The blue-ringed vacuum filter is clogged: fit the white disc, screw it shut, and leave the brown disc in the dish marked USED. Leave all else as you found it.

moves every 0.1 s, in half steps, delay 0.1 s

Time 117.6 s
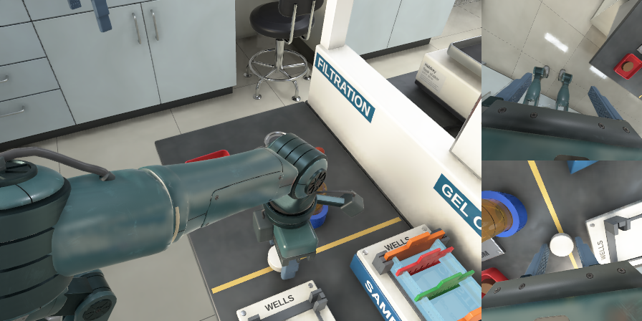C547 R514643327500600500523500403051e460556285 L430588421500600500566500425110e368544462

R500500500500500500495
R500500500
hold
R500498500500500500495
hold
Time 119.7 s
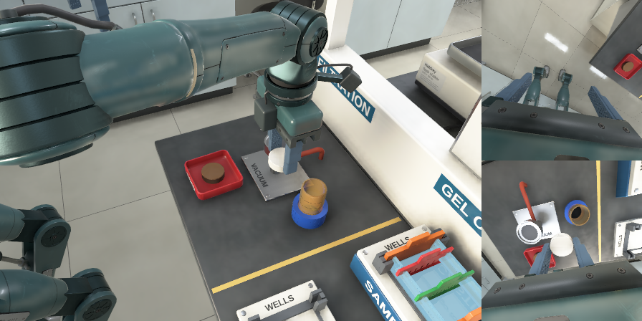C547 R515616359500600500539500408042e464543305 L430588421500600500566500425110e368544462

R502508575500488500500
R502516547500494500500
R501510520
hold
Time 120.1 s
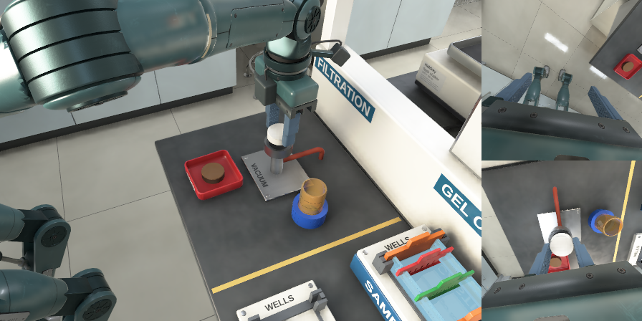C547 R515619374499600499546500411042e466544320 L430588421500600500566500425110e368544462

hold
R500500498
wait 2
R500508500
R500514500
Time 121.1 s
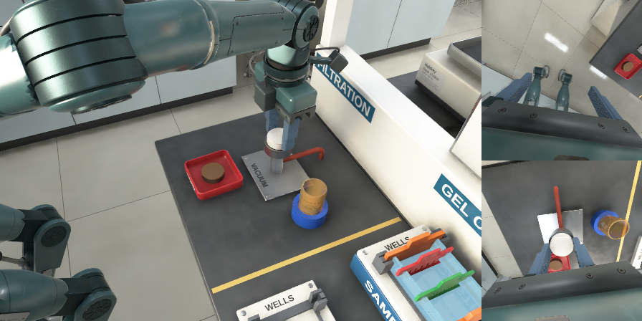C547 R515622374500600500546500411047e467546321 L430588421500600500566500425110e368544462

hold
hold
hold
R500480498
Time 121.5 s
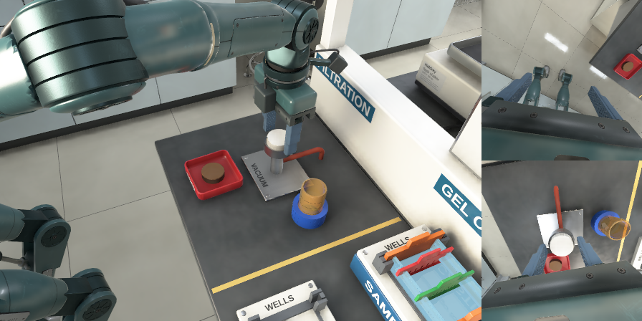C547 R515622374500600500546500411058e467546321 L430588421500600500566500425110e368544462

R503464490500502500500
R519474460500508500500
R538496426500512500500
R546512409500512500500
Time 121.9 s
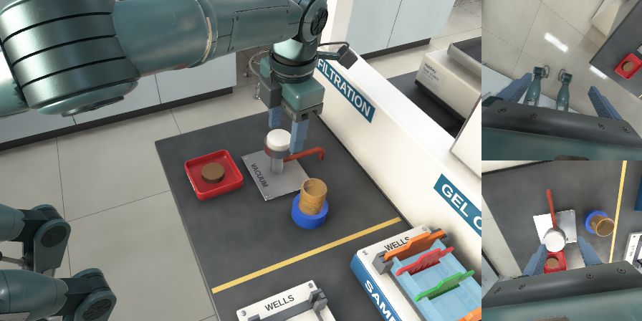C547 R518617368500600500543500410058e466544318 L430587421500600500566500425110e368544462

R544516411500512500500
R533514430500510500500
R525510451500508500500
R513504476
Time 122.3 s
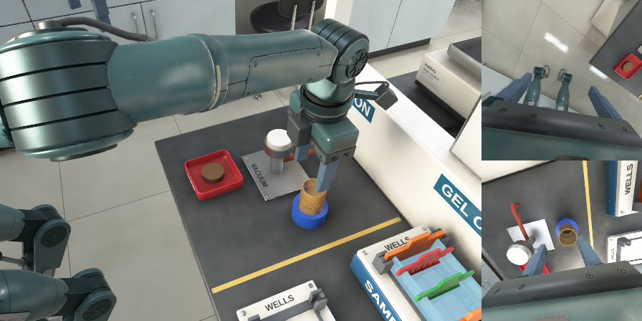C547 R527620351500600500535500406058e466548310 L430588421500600500566500425110e368544462

hold
hold
hold
hold
R500514500
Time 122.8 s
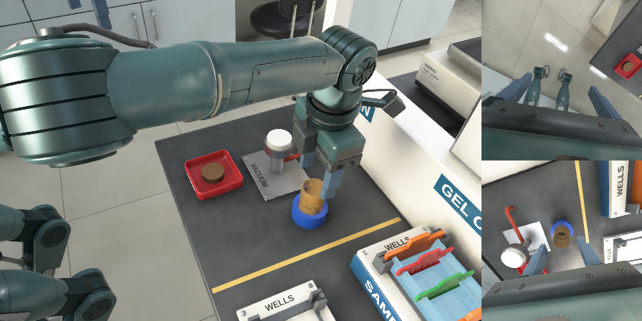C547 R528620349500600500534500406058e467548309 L430588421500600500566500425110e368544462

R502530500500500500495
R502546500e508526501
R502554502500500500495
R500550500
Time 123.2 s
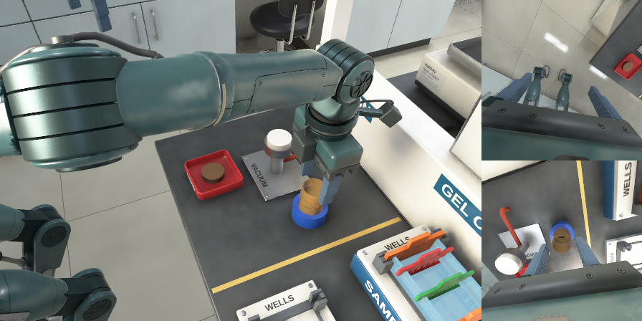C547 R528626349499600500534500406053e467551309 L430588421500600500566500425110e368544462

R500536500
R500518500
hold
hold
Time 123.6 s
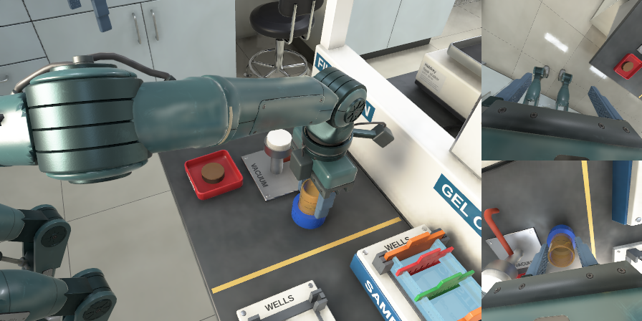C547 R528635349499600500534500406050e469555310 L430587421500600500566500425110e368544462

R500500500500500498495
R500500500
hold
R500500500500500500495
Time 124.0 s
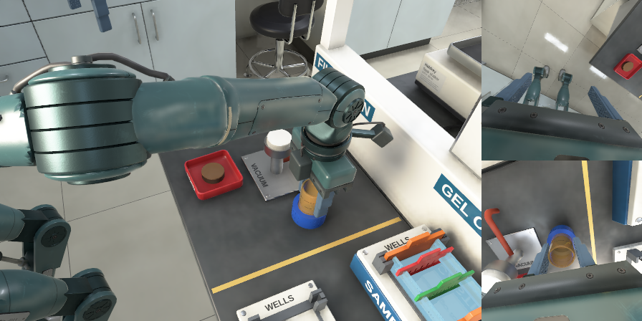C547 R528635349500600500534500406045e468555310 L430588421500600500566500425110e368544462

hold
R500500500500500500495
hold
hold
R500496500
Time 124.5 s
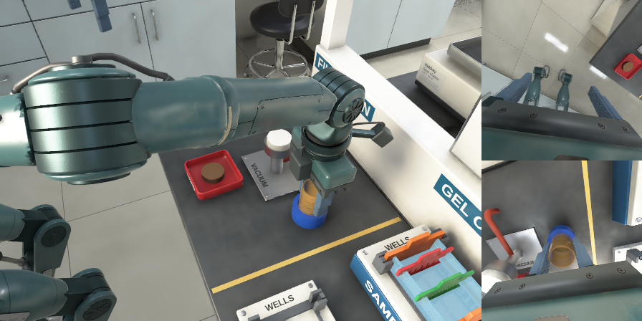C547 R528635349500600500534500406041e468555310 L430588421500600500566500425110e368544462

R500480500
R500460500
R500432500
R498410502
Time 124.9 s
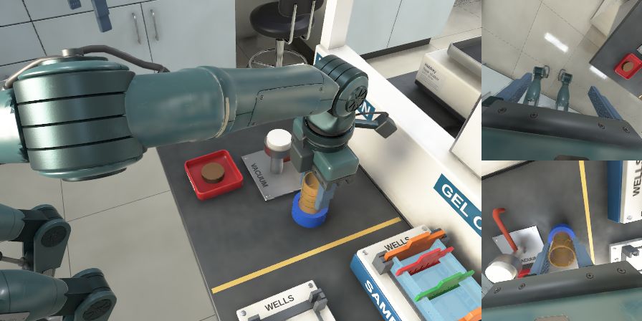C547 R528628349500600500534500406041e468553309 L430588421500600500566500425110e368544462

R493402509500498502500
R487406522500496502500
R476426547500494500500
R464452572498490500500
